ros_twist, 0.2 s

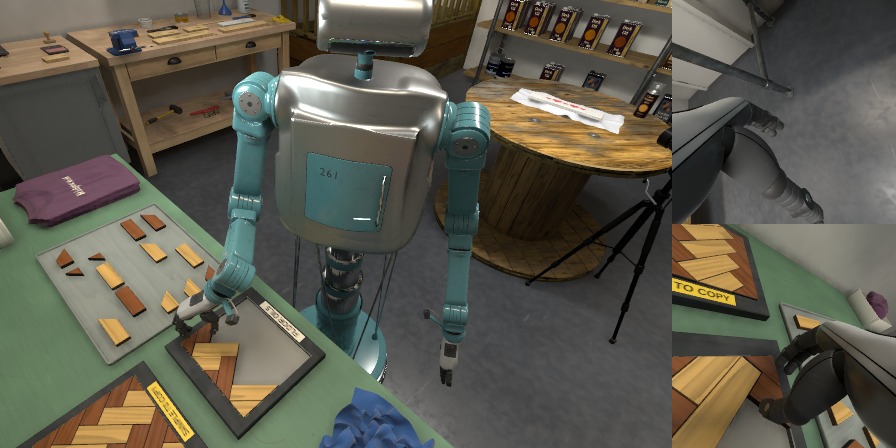R 395 -288 853, 0 0 -100, 27 -96 0, 44, tips 16 18 124, 24 76 126, 7 76 125. L 152 391 576, -34 24 -91, -94 -1 34, 96, tips 15 12 123, 21 -106 124, 4 -106 125. Base. Camera 835 100 1680, -74 -12 -66, -22 97 7

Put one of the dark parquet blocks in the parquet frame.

right_twist: {linear: {x: 0.000, y: 0.002, z: 0.001}, angular: {x: 0.00, y: 0.00, z: 0.00}}
right_gripper: {position: 0.045}
right_thumb: {thumb_x: 0.000, thumb_y: 0.000, thumb_z: 0.000}
right_index: {index_x: 0.000, index_y: 0.000, index_z: 0.000}
right_middle: {middle_x: 0.000, middle_y: 0.000, middle_z: 0.000}
left_twist: {linear: {x: 0.000, y: 0.000, z: 0.000}, angular: {x: 0.00, y: 0.00, z: 0.00}}
left_gripper: {position: 0.096}
left_thumb: {thumb_x: 0.000, thumb_y: 0.000, thumb_z: 0.000}
left_index: {index_x: 0.000, index_y: 0.000, index_z: 0.000}
left_middle: {middle_x: 0.000, middle_y: 0.000, middle_z: 0.000}
cmd_vel: {linear: {x: 0.000, y: 0.000}, angular: {z: 0.00}}
